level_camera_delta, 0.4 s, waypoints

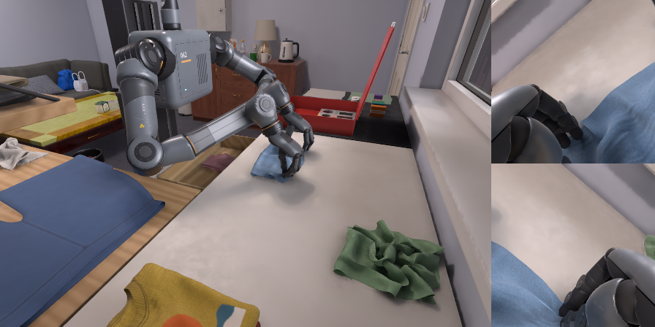R 133 421 744, -6 100 3, 90 7 -43, 0, tips 15 40 125, 24 50 124, 6 51 126, -13 48 121. L 195 422 922, -1 100 -1, -90 -1 44, 29, tips 17 -24 123, 25 -69 125, 6 -70 125, -15 -70 121. Base. Camera 1199, 0 47 88, 100 0 0

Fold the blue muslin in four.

R501502500500500500500t507541478i498480490m500486492r500500500 L497504501501500501471t503472491i499517494m500509497r501508500 B500500500
